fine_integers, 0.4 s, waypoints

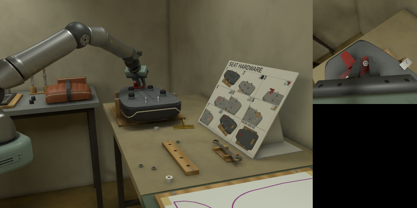R 853 125 123, 59 27 -76, 42 -91 1, 18. Base. Camera -273 -1050 418, 70 67 -25, 68 -73 -4
85269,12475,12287,-27567,-6173,-10211,1846,0,0,0

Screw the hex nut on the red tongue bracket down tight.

85227,12327,12320,-25423,-9904,-9558,46,-22,9,-3
